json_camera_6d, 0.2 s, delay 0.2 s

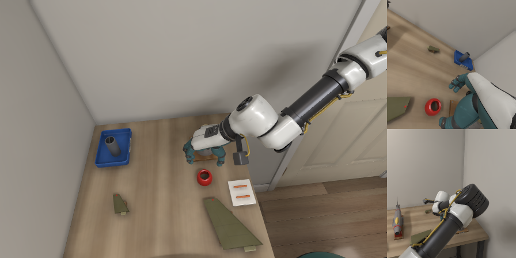R 34 91 638, 3 64 77, -98 -14 16, 66, tips 15 6 124, 24 87 126, 6 87 125, -10 40 66, -21 40 59. Base. Camera 652, -3 -65 -76
{"arm": {"position": [0.034, 0.091, 0.638], "rotation": [-0.211, 0.753, -0.623, -0.977, -0.142, 0.159], "gripper": 0.066, "thumb": [0.015, 0.006, 0.124], "index": [0.024, 0.087, 0.126], "middle": [0.006, 0.087, 0.125], "ring": [-0.010, 0.040, 0.066], "little": [-0.021, 0.040, 0.059]}, "base": [0.000, 0.000, 0.000]}

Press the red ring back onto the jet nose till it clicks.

{"arm": {"position": [0.035, 0.123, 0.672], "rotation": [-0.210, 0.750, -0.627, -0.977, -0.143, 0.157], "gripper": 0.066, "thumb": [0.015, 0.007, 0.124], "index": [0.024, 0.088, 0.126], "middle": [0.006, 0.086, 0.125], "ring": [-0.010, 0.040, 0.066], "little": [-0.021, 0.040, 0.059]}, "base": [0.000, 0.000, 0.000]}
